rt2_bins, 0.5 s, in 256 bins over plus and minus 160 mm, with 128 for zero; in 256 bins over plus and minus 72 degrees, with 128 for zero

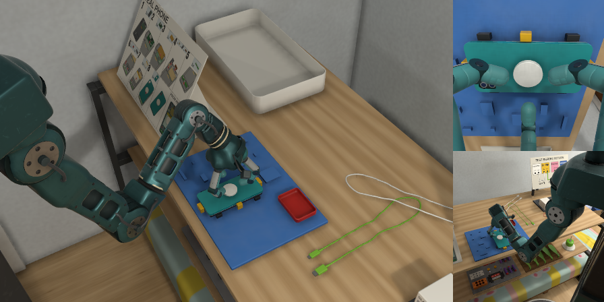R 471 -133 58, 0 -1 -100, -48 88 -1, 47, tips 0 -32 137, 28 16 137, -27 16 136. Base. Camera -262 -603 1041, 60 38 -70, 49 -87 -5

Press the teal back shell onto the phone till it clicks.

0 115 131 166 128 128 128 127 128 116 141 138 134 140 118 134 140 128 128 128
